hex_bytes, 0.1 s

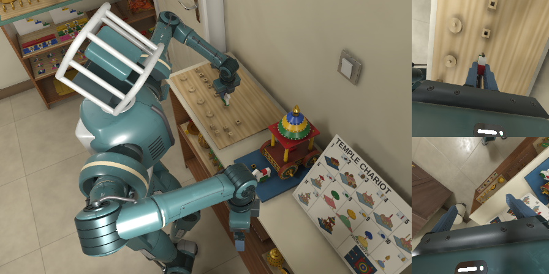R 12 893 456, 0 100 0, 11 0 99, 110. L -20 1150 1228, -14 95 28, 89 0 45, 14. Base. Camera 1238, -7 76 65, 100 9 0

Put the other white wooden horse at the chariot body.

8008008008008008000007977E67947D97FC86BEF0800800800
